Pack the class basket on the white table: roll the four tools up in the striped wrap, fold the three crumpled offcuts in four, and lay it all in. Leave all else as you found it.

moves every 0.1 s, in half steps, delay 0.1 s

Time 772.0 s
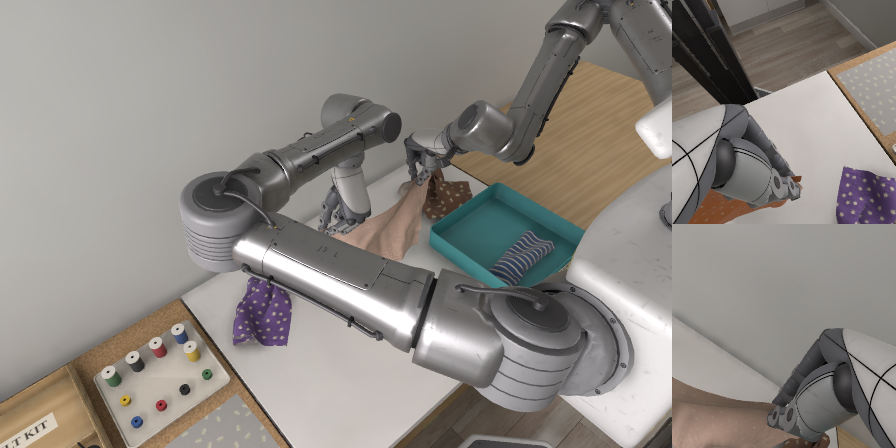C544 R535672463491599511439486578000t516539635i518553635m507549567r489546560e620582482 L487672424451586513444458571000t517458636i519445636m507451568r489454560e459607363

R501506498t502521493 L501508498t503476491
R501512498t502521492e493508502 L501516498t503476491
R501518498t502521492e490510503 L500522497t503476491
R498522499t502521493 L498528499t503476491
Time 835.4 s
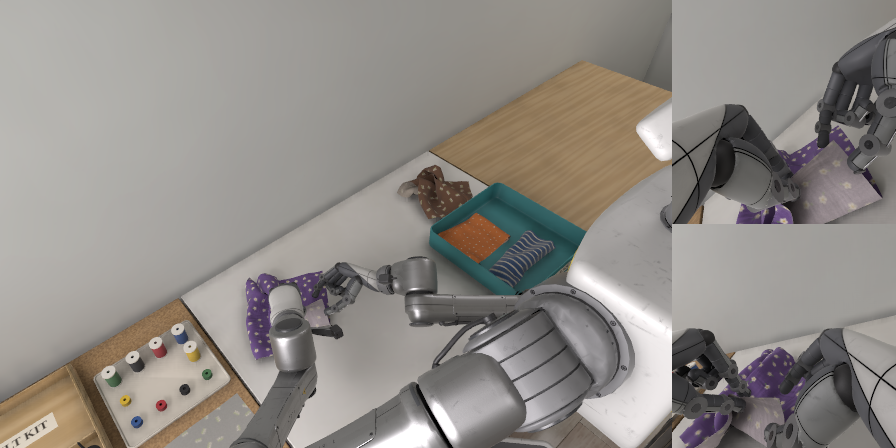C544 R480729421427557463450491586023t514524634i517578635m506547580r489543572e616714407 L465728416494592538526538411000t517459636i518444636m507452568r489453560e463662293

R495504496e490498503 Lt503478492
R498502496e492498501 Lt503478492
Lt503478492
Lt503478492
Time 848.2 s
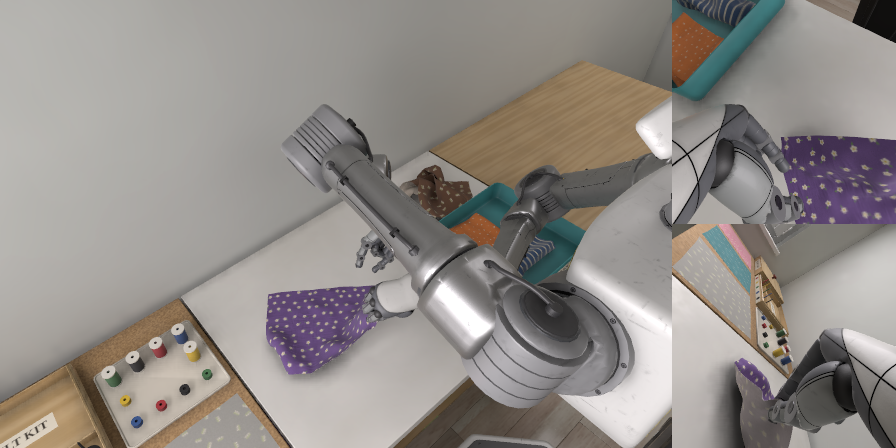C544 R509711398459586529411469467000t517543636i518555636m507548567r489546560e608684458 L510720441448579469420442487017t515472635i516426636m507453580r489457571e492607401

Rt503522492 L547512486502528501500e517516514
Rt503522492 L544510486502528501500
Rt503522492 L541512484503526502500
Rt503522492 L531518481502524501500
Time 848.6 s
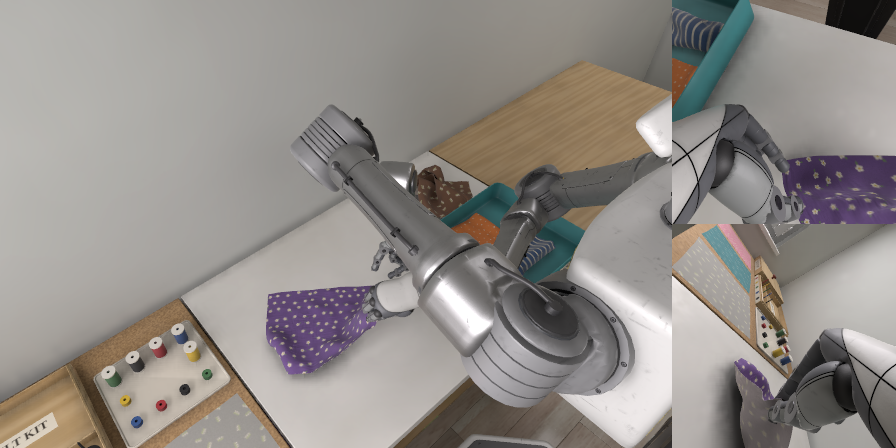C544 R509711398459586529411469467000t517543636i518555636m507548567r489546560e608684458 L520723439441579482419441503017t515472635i516426636m507453580r489457571e497608404

Rt503522492 L516520482502522501500
Rt503522492 L506524482503518500500
Rt503522492 L499524482503516500500
Rt503522492 L498526480501514498500
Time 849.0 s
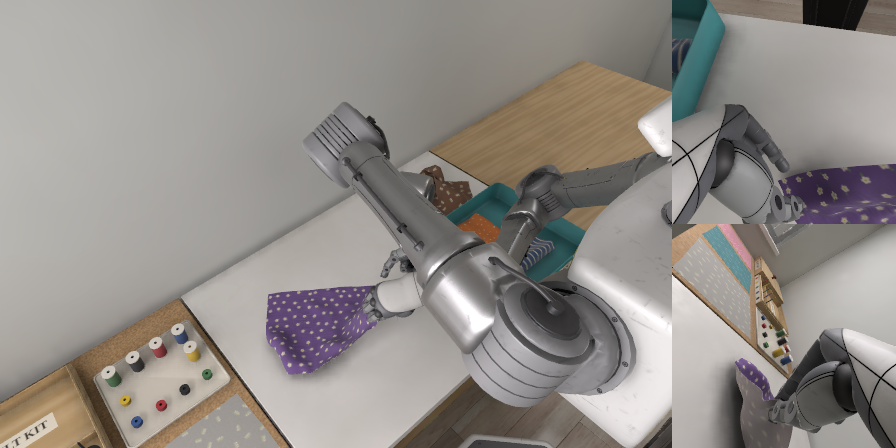C544 R509711398459586529411469467000t517543636i518555636m507548567r489546560e608684458 L523728436439579492421440514017t515472635i516426636m507453580r489457571e498609405

Rt503522492 L496526482501514498500
Rt503522492 L496524482503514500500
Rt503522492 L497520485502512501500e492524497
Rt503522492 L499512489500508500500e483522492
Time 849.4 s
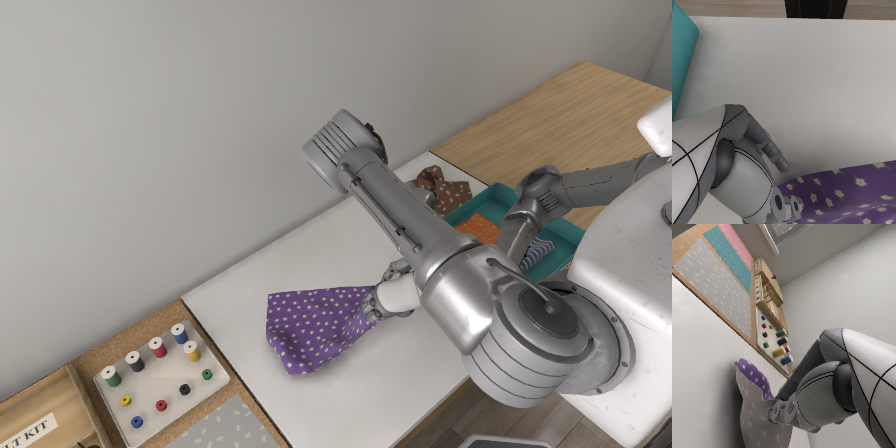C544 R509711398459586529411469467000t517543636i518555636m507548567r489546560e608684458 L522734433438579499423440522017t515472635i516426636m507453580r489457571e498613405

Rt503522492 L501506493500504500500e488522493
Rt503522492
Rt503522492
Rt503522492
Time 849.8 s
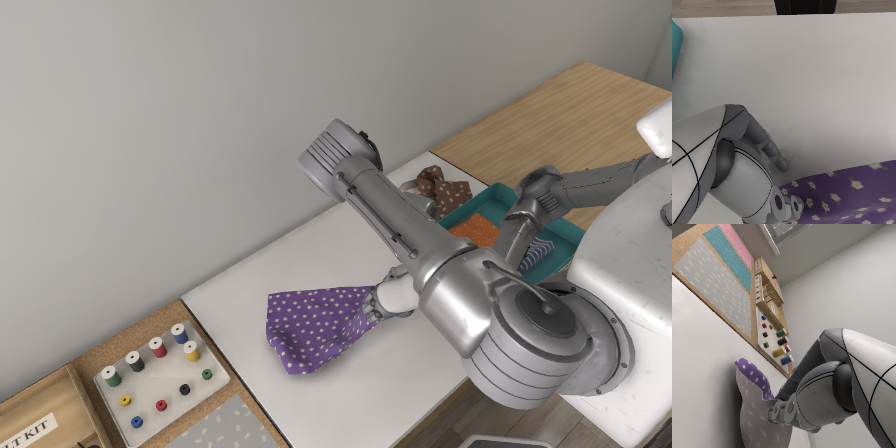C544 R509711398459586529411469467000t517543636i518555636m507548567r489546560e608684458 L522735432438579501424440524017t515472635i516426636m507453580r489457571e496615404

Rt503522492
Rt503522492
Rt503522492
Rt503522492
Rt503522492
Rt503522492
Rt503522492
Rt503522492
Rt503522492
Rt503522492
Rt503522492
Rt503522492
Rt503522492
Rt503522492
Rt503522492
Rt503522492
Rt503522492 L500498497502500501500t500502500i500498500
Rt503522492 L499498494
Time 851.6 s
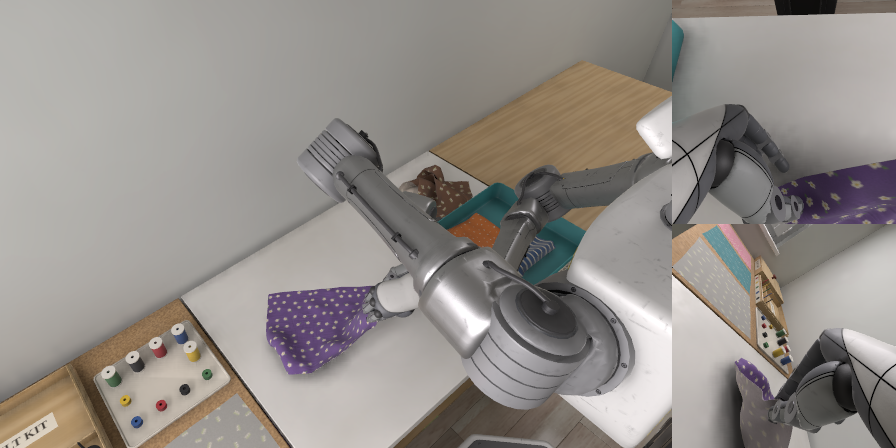C544 R509711398459586529411469467000t517543636i518555636m507548567r489546560e608684458 L522735432438579501424440524017t515472635i516426636m507453580r489457571e496614404

Rt503522492 L497498490502496507500
Rt503522492 L494498488503494512500e512496507
Rt503522492 L492496488504494514500e511496506
Rt503522492 L489498488503496510500e500502500
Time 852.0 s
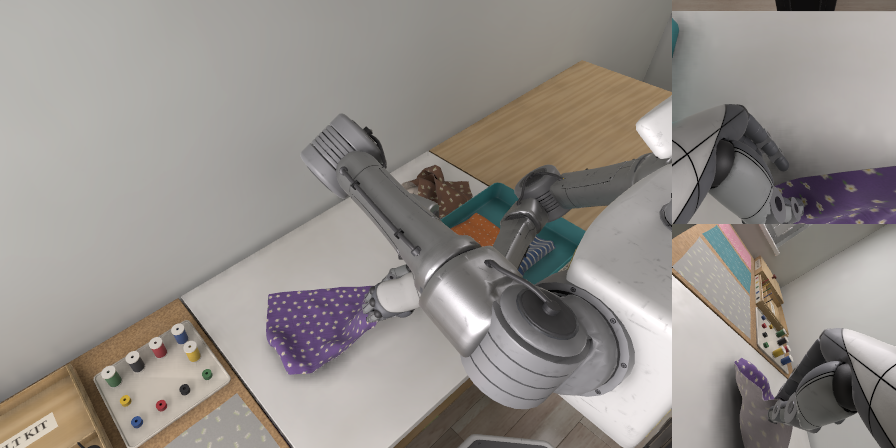C544 R509711398459586529411469467000t517543636i518555636m507548567r489546560e608684458 L520735430434575501427435521020t514474635i516424636m507453581r489457571e498613405

Rt503522492 L485498496502498507500e491508495
Rt503522492 L482498501500498503500e489506494
Rt503522492 L482500504e489508494
Rt503522492 L485500503
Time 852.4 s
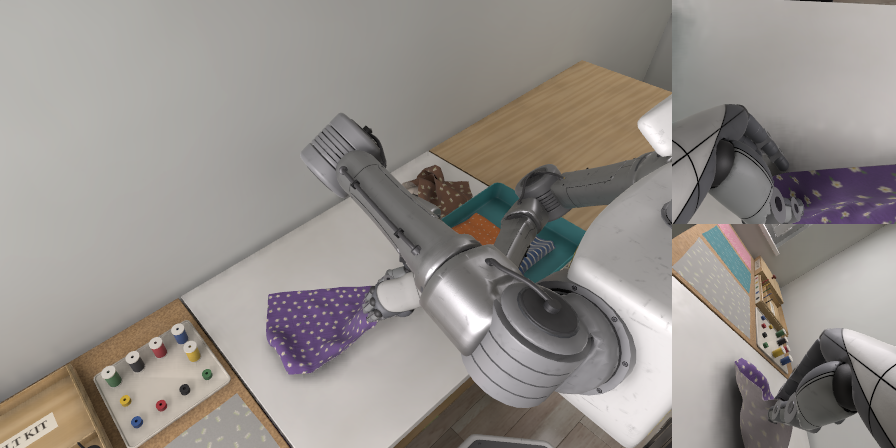C544 R509711398459586529411469467000t517543636i518555636m507548567r489546560e608684458 L517735430431572500429432519020t514474635i516424636m507453581r489457571e497613404

Rt503522492 L489498507
Rt503522492 L496500512
Rt503522492 L502498517
Rt503522492 L505498517
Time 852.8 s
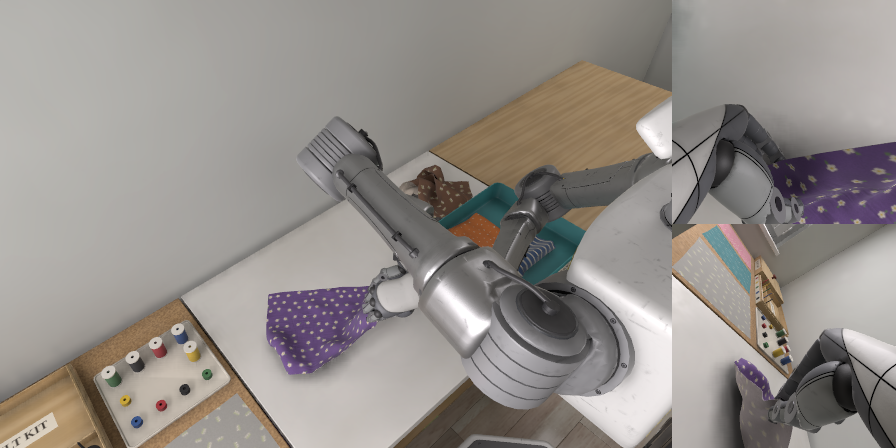C544 R509711398459586529411469467000t517543636i518555636m507548567r489546560e608684458 L515735432431572500429432519020t514474635i516424636m507453581r489457571e496614404

Rt503522492 L506498518
Rt503522492 L506500518
Rt503522492 L505500517
Rt503522492 L505498517e500518500
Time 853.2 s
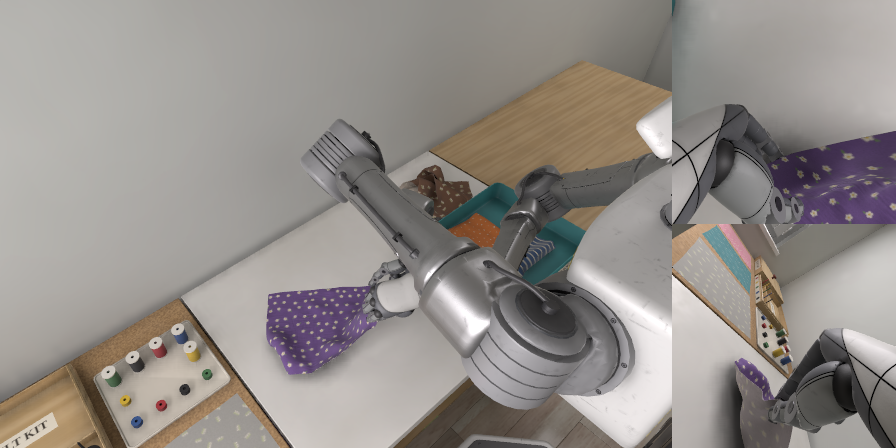C544 R509711398459586529411469467000t517543636i518555636m507548567r489546560e608684458 L516735436431572500429432519020t514474635i516424636m507453581r489457571e498616405

Rt503522492 L504498514e495518496
Rt503522492 L504498508e494522498
Rt503522492e498494503 L502498504e494516495
Rt503522492
